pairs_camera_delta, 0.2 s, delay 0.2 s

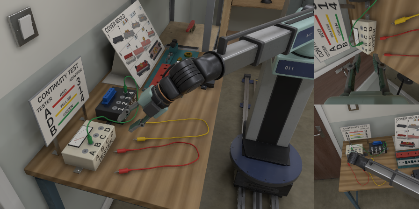R -86 52 766, -71 54 45, 69 66 29, 34. Base. Camera 661, -1 -79 -61

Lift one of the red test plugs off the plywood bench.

position x=+11 y=+7 z=+22 rotation rx=-34.7 ry=+22.9 rz=+16.1
